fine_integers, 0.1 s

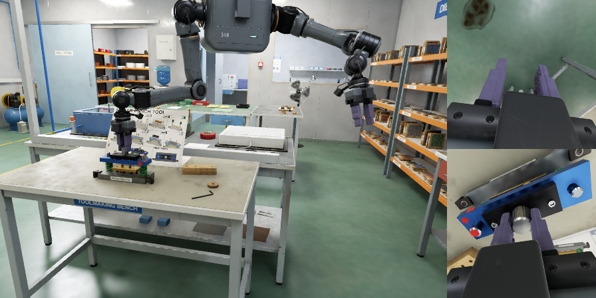R 158 -522 137, 0 0 -100, -63 -78 0, 27. L 546 337 301, 29 11 -95, 11 -99 -8, 42. Base. Camera 1404 -406 463, -93 24 -26, 24 97 2
15839,-52220,13663,29598,-10444,11,2699,54596,33701,30108,-30072,-1512,-4633,4182,0,0,0

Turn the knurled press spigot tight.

15838,-52227,13668,26450,-16897,-1,0,54583,33699,30102,-30072,-1513,-4632,4182,8,-22,-5
